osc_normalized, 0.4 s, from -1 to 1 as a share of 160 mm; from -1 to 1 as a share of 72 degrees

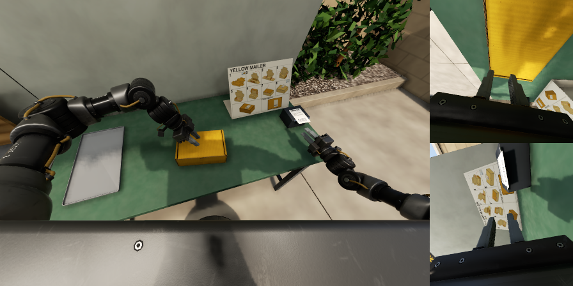R 580 -470 115, 95 30 -12, -11 -2 -99, 24. L 495 82 166, -1 -50 -87, 100 -4 0, 30. Base. Head 0 56. Camera 121 0 698, 56 0 -83, 0 -100 0

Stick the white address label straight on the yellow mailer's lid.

[0.310, -0.314, -0.158, 0.003, 0.004, 0.010, 0.57, 0.000, 0.000, 0.000, 0.000, 0.000, 0.000, 0.46, 0.000, 0.000, 0.000, 0.000, 0.000]
